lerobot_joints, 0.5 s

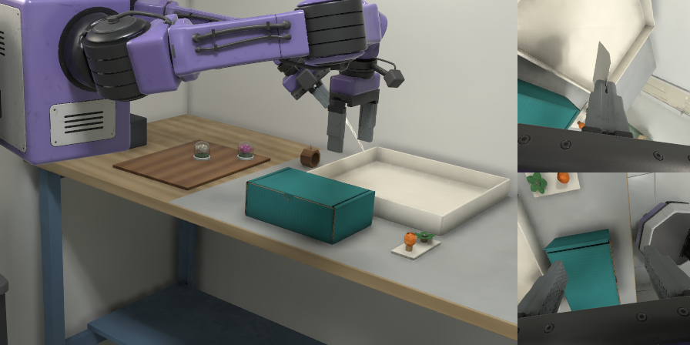R joints 108 46 70 91 -47 -99 -31, 551 -235 213, 0 0 -100, -97 -23 0, 94. L joints 89 16 83 63 -82 -44 -70, 717 -22 206, 53 -47 -70, 53 -46 71, 0. Torso joints 786. Base. Camera -504 -1250 614, 61 73 -31, 78 -62 5
{"right_j1.pos": 107.7, "right_j2.pos": 46.0, "right_j3.pos": 69.6, "right_j4.pos": 90.9, "right_j5.pos": -47.4, "right_j6.pos": -99.0, "right_j7.pos": -31.0, "right_grip.pos": 100, "left_j1.pos": 89.2, "left_j2.pos": 15.8, "left_j3.pos": 82.5, "left_j4.pos": 62.6, "left_j5.pos": -81.7, "left_j6.pos": -44.0, "left_j7.pos": -69.8, "left_grip.pos": 0, "t1.pos": 786.2, "forward.pos": 0.0, "left.pos": 0.0, "turn_left.pos": 0.0}

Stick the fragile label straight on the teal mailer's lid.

{"right_j1.pos": 105.8, "right_j2.pos": 40.4, "right_j3.pos": 69.9, "right_j4.pos": 83.1, "right_j5.pos": -46.6, "right_j6.pos": -98.4, "right_j7.pos": -33.0, "right_grip.pos": 100, "left_j1.pos": 93.1, "left_j2.pos": 15.4, "left_j3.pos": 73.6, "left_j4.pos": 76.7, "left_j5.pos": -116.1, "left_j6.pos": -47.5, "left_j7.pos": -17.9, "left_grip.pos": 0, "t1.pos": 790.2, "forward.pos": 0.0, "left.pos": 0.0, "turn_left.pos": 0.0}
